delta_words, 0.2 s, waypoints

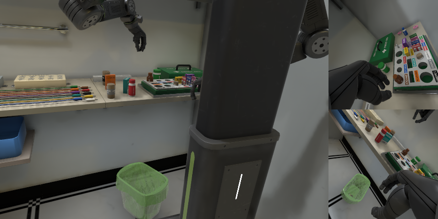R 169 265 874, 0 100 0, -70 0 71, 38, tips 13 14 104, 20 65 105, 6 65 105, -8 34 55, -18 33 50. L -113 94 1071, 0 100 0, -51 0 -86, 9, tips 13 -28 104, 20 -50 105, 5 -50 105, -8 -34 55, -18 -33 50. Base. Camera 1107, 2 35 94, 100 -7 0

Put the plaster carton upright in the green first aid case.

R right 0 open 1t500500500i500500500m500500500r500500500l500500500 L right 0 open 1t500500500i500500500m499499500l500500500 B508499573
